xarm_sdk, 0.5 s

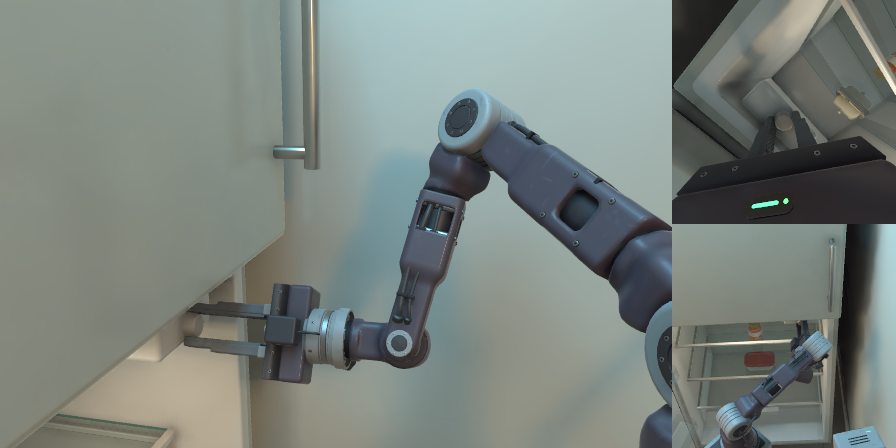R 622 198 1002, 71 71 -1, -35 34 -87, 29. Camera -76 429 1304, 83 -51 -24, -52 -85 0
arm.set_servo_cartesian([622.1, 198.1, 1002.1, -90.3, 29.1, -45.2])
arm.set_gripper_position(226)

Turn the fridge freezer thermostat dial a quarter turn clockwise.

arm.set_servo_cartesian([621.2, 198.6, 1003.0, -89.6, 29.3, -44.8])
arm.set_gripper_position(341)
